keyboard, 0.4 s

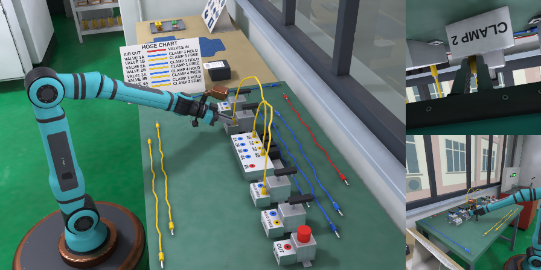R 58 940 1512, 90 44 3, -3 0 100, 11. Base. Camera 1001, -4 55 83, 100 7 0

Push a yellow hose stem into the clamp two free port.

> a1 f4 j1 x11
